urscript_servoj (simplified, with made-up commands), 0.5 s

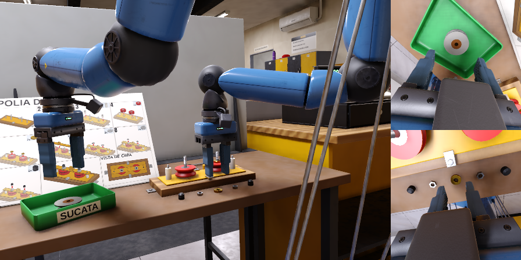R joints -22 -4 104 0 -100 47, 385 -90 57, 0 0 -100, -42 -91 0, 34. L joints -1 24 76 0 -100 23, 579 205 104, 0 0 -100, 37 -93 0, 70. Torso joints 764. Base. Camera -65 460 245, 68 -72 -12, -73 -68 -5
right: servoj([-0.3903, -0.0741, 1.8144, -0.0001, -1.7393, 0.8260])
right: rq_move(162)
left: servoj([-0.0208, 0.4166, 1.3193, -0.0009, -1.7398, 0.3950])
left: rq_move(66)
set_torso([0.764])
set_base([0.000, 0.000, 0.0000])

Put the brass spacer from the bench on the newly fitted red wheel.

right: servoj([-0.3893, -0.0781, 1.8022, -0.0011, -1.7209, 0.7997])
left: servoj([-0.0207, 0.4176, 1.3168, -0.0010, -1.7388, 0.3949])
